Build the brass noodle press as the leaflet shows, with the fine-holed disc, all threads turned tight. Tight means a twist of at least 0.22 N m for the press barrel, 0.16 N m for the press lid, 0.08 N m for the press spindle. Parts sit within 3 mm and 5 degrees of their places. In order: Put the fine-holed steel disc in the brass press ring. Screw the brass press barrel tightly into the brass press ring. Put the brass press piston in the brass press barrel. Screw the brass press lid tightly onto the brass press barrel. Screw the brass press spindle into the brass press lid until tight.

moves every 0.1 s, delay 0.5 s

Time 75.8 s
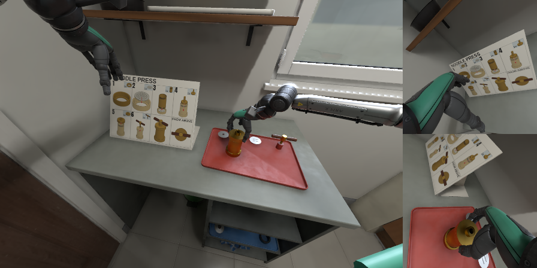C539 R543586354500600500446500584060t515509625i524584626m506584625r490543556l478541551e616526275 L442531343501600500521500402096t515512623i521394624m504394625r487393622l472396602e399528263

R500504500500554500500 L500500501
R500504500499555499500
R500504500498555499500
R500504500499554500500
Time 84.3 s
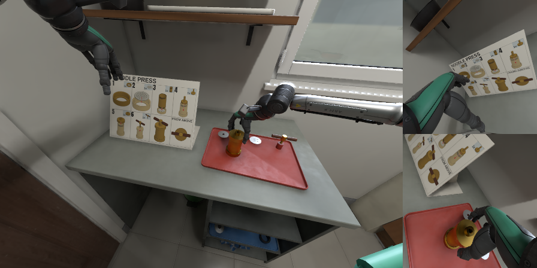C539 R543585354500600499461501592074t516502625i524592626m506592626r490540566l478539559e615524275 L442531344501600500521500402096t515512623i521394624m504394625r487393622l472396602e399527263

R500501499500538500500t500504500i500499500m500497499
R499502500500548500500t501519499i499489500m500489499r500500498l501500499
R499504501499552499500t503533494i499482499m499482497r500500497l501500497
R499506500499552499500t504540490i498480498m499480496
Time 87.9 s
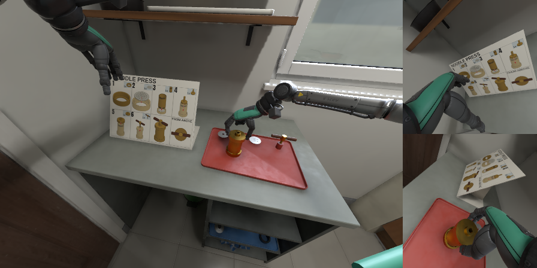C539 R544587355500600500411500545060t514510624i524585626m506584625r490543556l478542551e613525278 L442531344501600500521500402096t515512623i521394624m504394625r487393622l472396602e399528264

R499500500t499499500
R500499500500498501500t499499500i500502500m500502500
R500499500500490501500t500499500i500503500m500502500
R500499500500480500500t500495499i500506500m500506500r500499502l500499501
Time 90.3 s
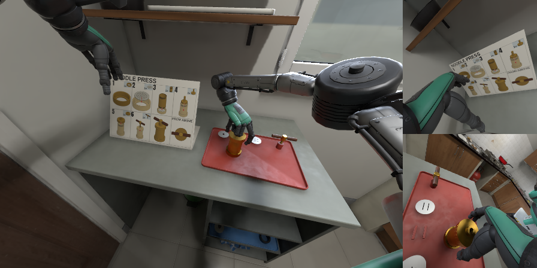C539 R543586354500600499576500435083t514498625i524595626m506596625r490540566l478539559e568520303 L442531343501600500521500402096t515512623i521394624m504394625r487393622l472396602e399527263

R500499499500445500500e548509479
R500499499501445500500
R501500499501445500500e549518471
R501499500500445501500e547527469
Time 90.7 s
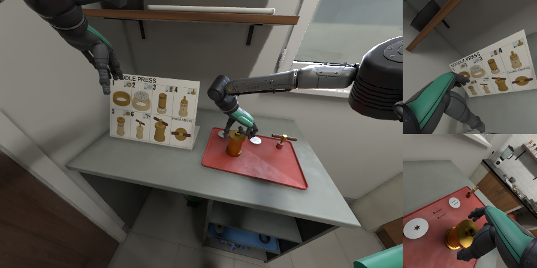C539 R544586354500600500599500511083t514498625i524595626m506596625r490540566l478539559e579511298 L442531343501600500521500402096t515512623i521394624m504394625r487393622l472396602e399527263

R501499500500445501500
R502500500501448500500
R501498501501458501500
R501499501500470501500
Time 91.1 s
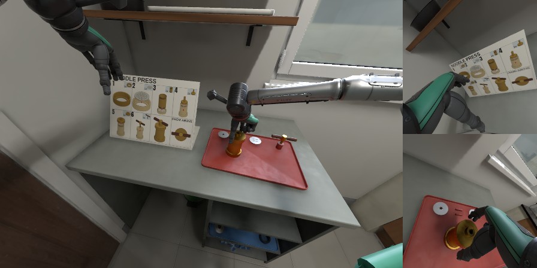C539 R543586354501600499560500580083t514498625i524595626m506596625r490540566l478539559e597514289 L442531344501600500521500402096t515512623i521394624m504394625r487393622l472396602e399528263

R501499501500484501500
hold
hold
Rt501499500i500501500
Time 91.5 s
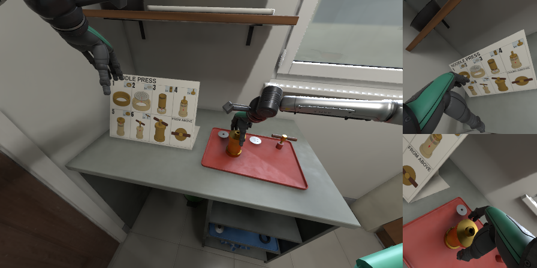C539 R543586353501600499485501599083t514498625i524595626m506596625r490540566l478539559e613523277 L442531344501600500521500402096t515512623i521394624m504394625r487393622l472396602e399527263

R500501499500501500500t501504500i500496500m500495500
R500501499500503500500t500504500
R500501499500504500500m500495500
R500500500500503500500t500503500i500496500m500495500
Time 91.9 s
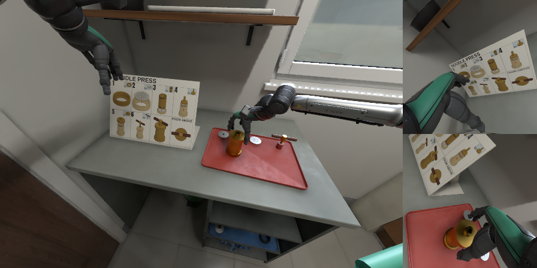C539 R543586354500600500458500591083t514498625i524595626m506596625r490540566l478539559e616525274 L442531344501600500521500402096t515512623i521394624m504394625r487393622l472396602e399527263

R500500500500503500500t500503500i500496500m500495500
R500500500500504500500t500503500i500496500m500495500
R500500499500508500500t500503500i500496500m500495500
R500499499499514500500t500503500i500496500m501495500
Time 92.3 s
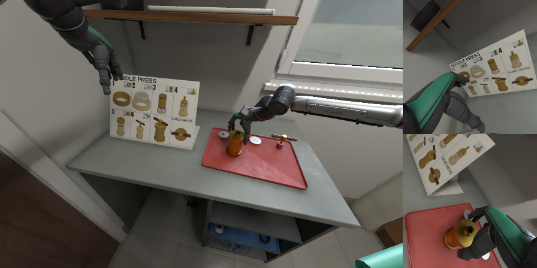C539 R543586354500600500461500592075t515501625i524592626m506591625r490540566l478539559e616525274 L442531344501600500521500402096t515512623i521394624m504394625r487393622l472396602e399527263

R500500500499527500500t500503500i500501500m501500500
R500500499499541500500t500503500m500501500
R499501499500549500500t501506500i499497500m500496500
R499502500500552499500t501521498i499488499m499487498r500500497l501500498
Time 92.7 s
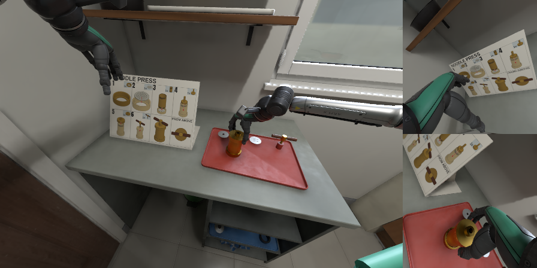C539 R543586354500600500466500594068t515504625i524588626m506586625r490540566l478539559e615525275 L442531344501600500521500402096t515512623i521394624m504394625r487393622l472396602e399527263

R499504501500553499500t503536494i498481498m499480496
R499505501499553499500t503540492i499481498m499480495r500500497l501500497
R500505500499552500500t504542490i499479497m500478495r500500497l501500497
R500505500499552500500t505542490r500500497
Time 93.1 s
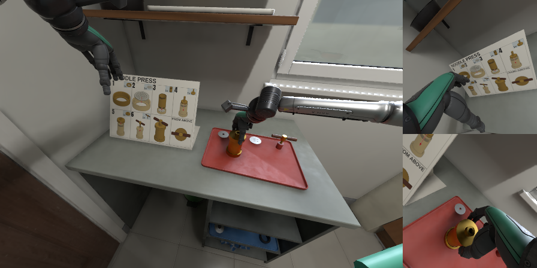C539 R543586353499600499511501599065t515507625i524588626m506587625r490540566l478539559e612523279 L442531344501600500521500402096t515512623i521394624m504394625r487393622l472396602e399527263

R499505500499553500500r500500497l500500498
R499505501498553500500r500500497l500500498
R499505501498552500500
R499505501498552500500t506541490r500501497l500501498
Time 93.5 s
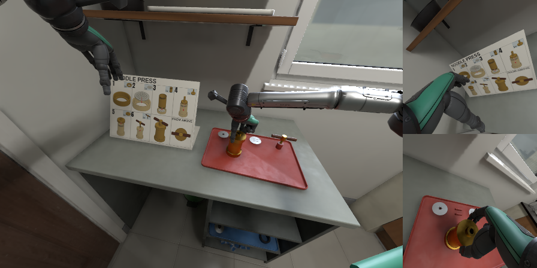C539 R543587354499600500576500564060t513509625i524584625m506584625r490540563l479539557e597520292 L442531344501600500521500402096t515512623i521394624m504394625r487393622l472396602e399528264

R500505501498552500500
R500505501499552501500
R500505501499553500500t506541490r500501499l500501499
R500504501499553501500
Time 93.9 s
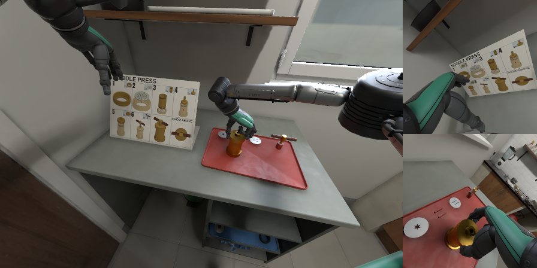C539 R543587354500600500600500494060t513509624i524584625m506584625r490540559l479539554e582523300 L442531344501600500521500402096t515512623i521394624m504394625r487393622l472396602e399528264

R500504502500552501500
R500504502500552501500r499501499l500501499
R501504502499553501500
R501504502499553501500
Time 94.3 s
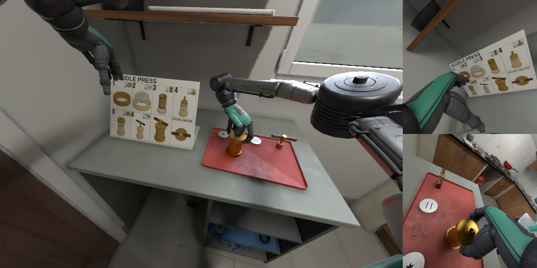C539 R544587354500600500568500427060t514509624i524584625m506584625r490541557l479540552e571526304 L442531344501600500521500402096t515512623i521394624m504394625r487393622l472396602e399528264

R501504501500553500500
R501504501500553501500
R501504501500553501500
R501503501500553501500
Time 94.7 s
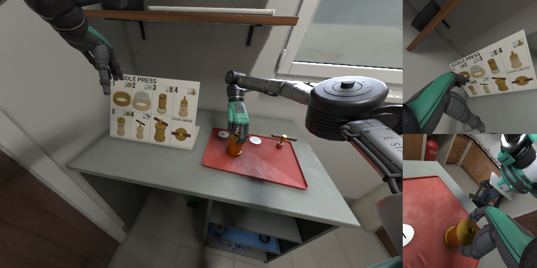C539 R543587354501600500499500400060t516509624i524584625m506584625r490542556l478542551e568528304 L442531344501600500521500402096t515512623i521394624m504394625r487393622l472396602e399528264

R501503501500553501500
R501503501500553501500
R501504501500553501500
R501504501500549501500
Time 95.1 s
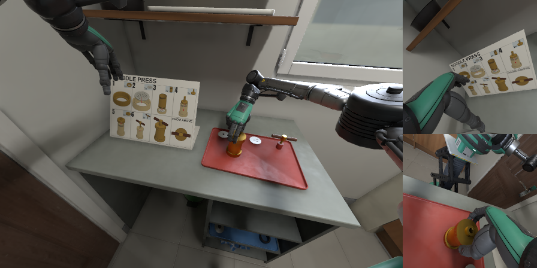C539 R543587354501600500430501428060t516509624i524584625m506584625r490542556l478542551e584529300 L442531344501600500521500402096t515512623i521394624m504394625r487393622l472396602e399528263

R500503500500540501500t502541490r500501500
R500503500501527501500
R499503500501514501500
hold
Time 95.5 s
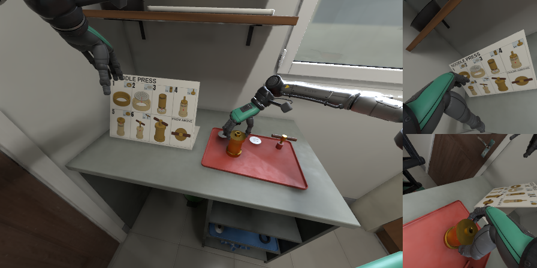C539 R543588354501600499400501497060t516509624i524584625m506583625r490542556l478542551e603527288 L442531344501600500521500402096t515512623i521394624m504394625r487393622l472396602e399528263

R500503501
hold
R500500500500500500500t502526497i498488499m500487498
R500501501t500504500i500498500m500498500
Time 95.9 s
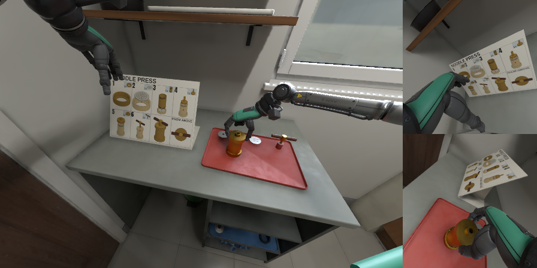C539 R543588354500600500411500546060t515508624i524583625m506583625r490543556l478542551e613526278 L442531344501600500521500402096t515512623i521394624m504394625r487393622l472396602e399528264

R500501501t500499500i500501500m500501500
R500499501t500499500i500502500
R500499500501496500500t500499500i500502500m500502500
R500498500501489500500t500499500i500503500m500502500
R500499500500477500500t500494500i500507500m500507500r500499502l500499502
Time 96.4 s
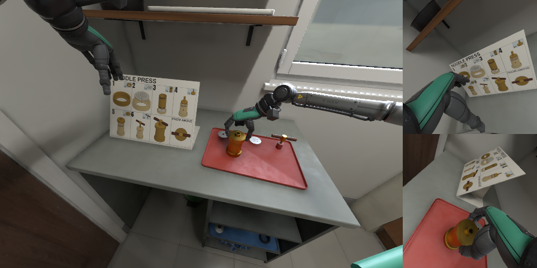C539 R543587354500600499412501547060t515508624i524584625m506583625r490543556l478542551e613526278 L442531344501600500521500402096t515512623i521394624m504394625r487393622l472396602e399527263

R500499500500462500500t500491500i500511500m500512500r500499504l500499503
R500500500500450500500t500494500i499507500m500508500r500497505l501498506
R499500500500445501500t500498500r500499506l501499504
R499500500500444501500t500501500l500500503
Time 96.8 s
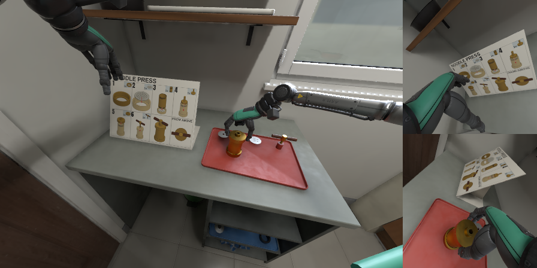C539 R543587354500600500411501545065t515505624i524586625m507585625r490543556l478542551e613526278 L442531344501600500521500402096t515512623i521394624m504394625r487393622l472396602e399527263

R499500500500444500500r500501503l500500502
R499500499500445499500r500500502
R499500499500445499500r500500502
R500500499501444499500l500500501e450498517
